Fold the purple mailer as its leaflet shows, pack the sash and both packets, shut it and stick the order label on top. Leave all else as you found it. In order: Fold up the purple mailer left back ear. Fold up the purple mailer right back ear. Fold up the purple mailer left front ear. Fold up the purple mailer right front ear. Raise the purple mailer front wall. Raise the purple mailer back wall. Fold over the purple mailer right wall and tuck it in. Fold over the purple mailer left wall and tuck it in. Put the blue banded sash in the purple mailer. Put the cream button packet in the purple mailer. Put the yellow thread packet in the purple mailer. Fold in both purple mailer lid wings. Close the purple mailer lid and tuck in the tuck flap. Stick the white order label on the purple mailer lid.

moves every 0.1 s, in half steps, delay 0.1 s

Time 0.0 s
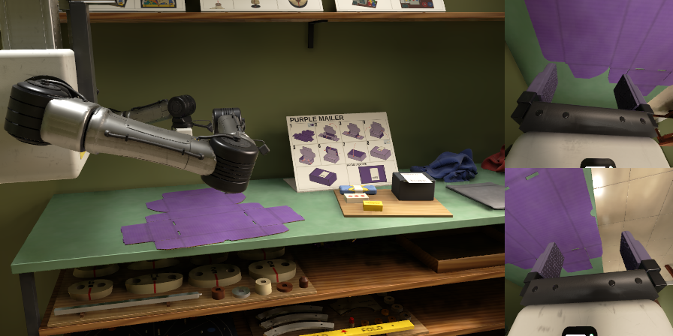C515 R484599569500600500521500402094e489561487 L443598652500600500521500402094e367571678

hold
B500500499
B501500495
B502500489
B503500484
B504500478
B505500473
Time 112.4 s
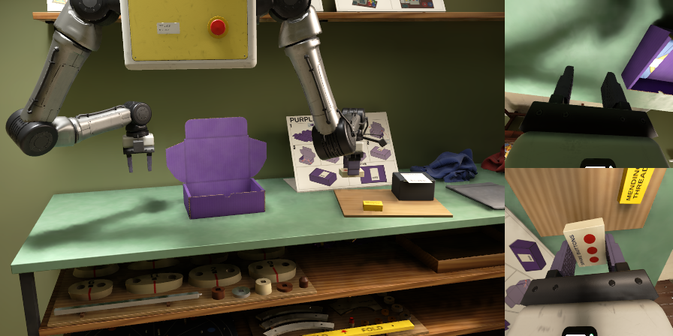C515 R582610645500600499508499400049e556566569 L411600623500600500597500525047e357557562

R419496500500462500500
R422494500500462500500
R422494500501462502500
R422496500501464502500
R422496500500464500500
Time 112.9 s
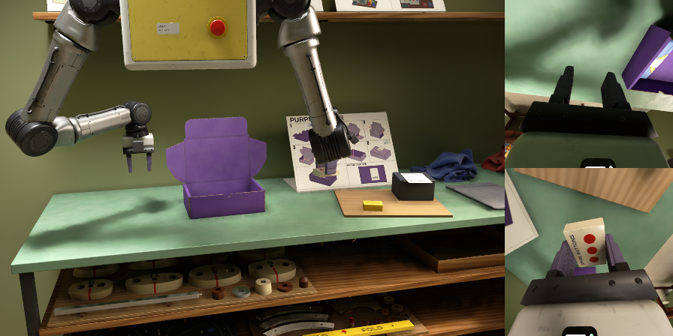C515 R559608645500600500545500411049e552567563 L411600623500600500597500525047e357557562

R422496500500462500500
R420496501499462503500
R421496499499462503500
R421496499500462500500
R422498498500462500500
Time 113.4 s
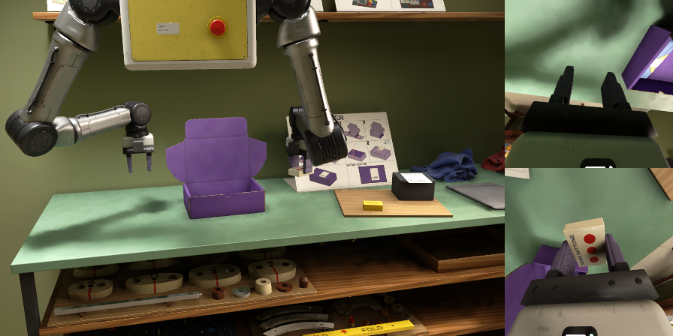C515 R537607644500600500573500432049e549568563 L411600623500600500597500525047e357557562

R422498498500464500500
R423500495500464500500
R422500493501464502500
R422502493499462503500
R420502494498462501500
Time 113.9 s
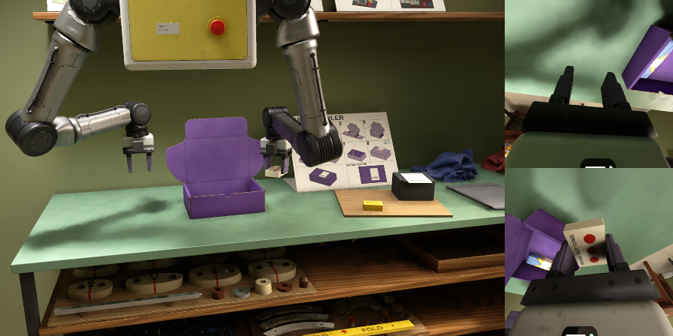C515 R519607643500600501590500457049e546569565 L411600623500600500597500525047e357557562

R422504493500462500500
R421504491501462502500
R423504490501464502500
R422502493500464500500
R422502493500462500500
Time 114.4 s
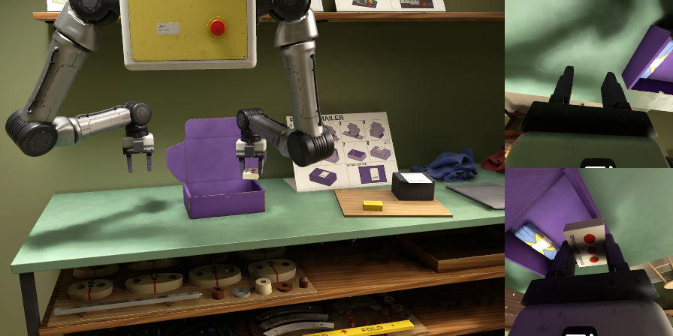C515 R498608640500600501600500490049e540570570 L411600623500600500597500525047e357557562

R422506493500462500500
R423516490498464501500
R428530492498466501500e474498526
R452554495501478502500e483498518
R478576500501490502500
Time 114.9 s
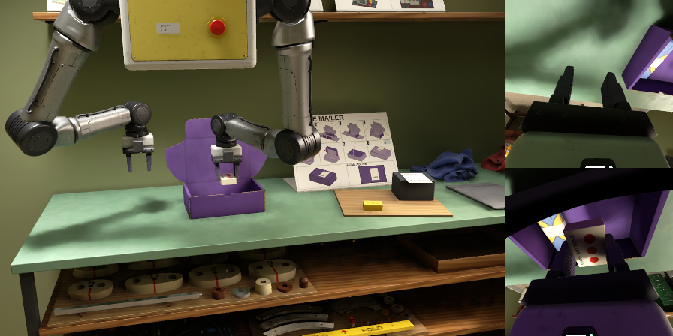C515 R478613638500600500597500523049e532570576 L411600623500600500597500525047e357557562

R497582499
R500574500
R500560500
R500544500
R501522502
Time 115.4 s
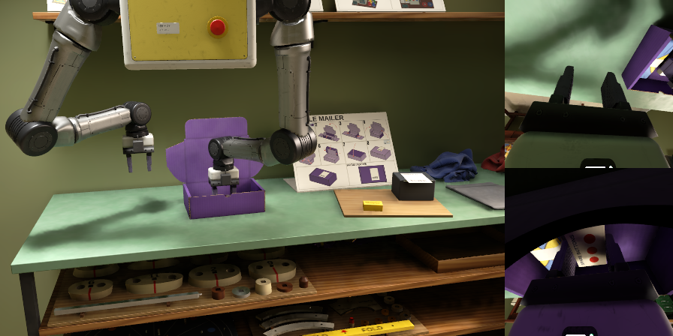C515 R476632638499600500597501525049e529570577 L411600623500600500597500525047e357557562

R501506502
hold
hold
R502502499500498500510
R502502499500498500508
hold
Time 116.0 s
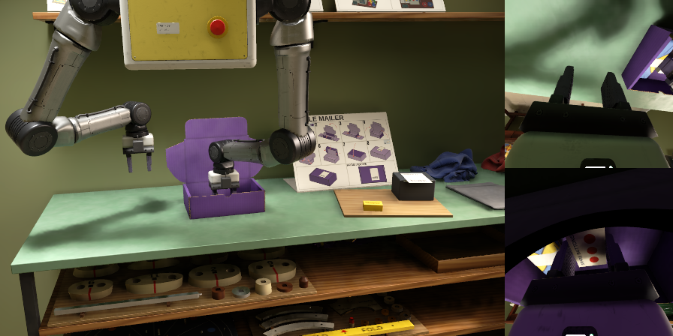C515 R476634638499600500597501526049e529570578 L411600623500600500597500525047e357557562

hold
hold
hold
R499474498
R501430494
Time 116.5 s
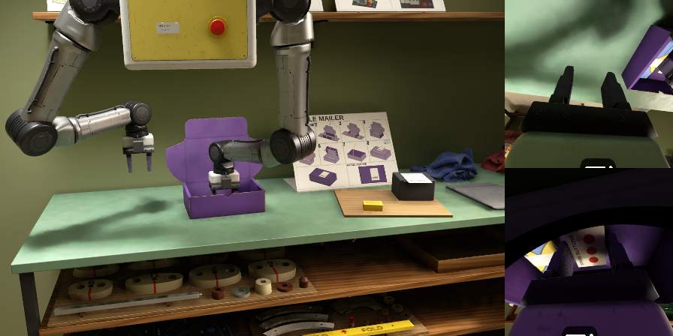C515 R476632638499600500597501526057e529570577 L411600623500600500597500525047e357557562

R505400492500502500500
R507392493
R524408497499512498500
R550438501499526498500
R571468504500534500500
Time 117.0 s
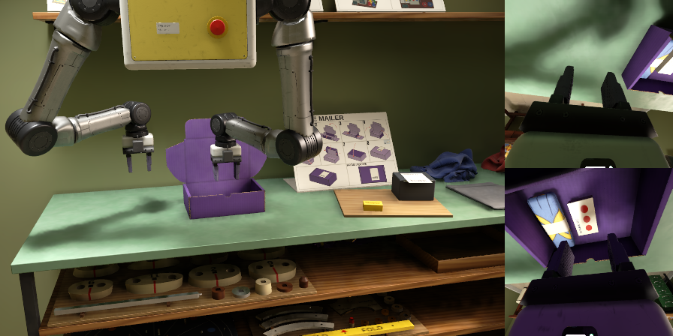C515 R480610637500600501598500520057e533570575 L411600623500600500597500525047e357557562

R581486508500536500500
R582494509500538500500
R580496510499538498500
R579496509499538498500
R577496510500538500500
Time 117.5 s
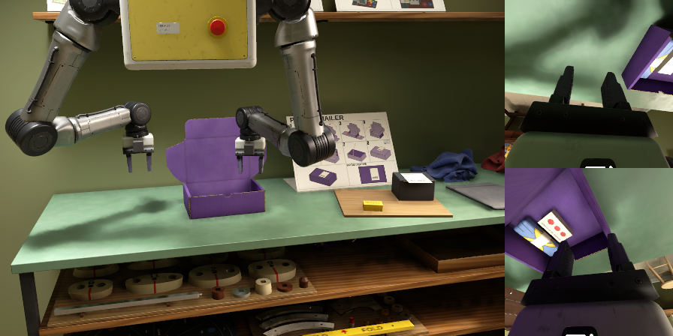C515 R501606639500600500599500486057e541569569 L411600623500600500597500525047e357557562

R579496509500538500500
R579496509500538500500
R579498504500538500500
R577498501500538500500
R577500498499538498500e521496482
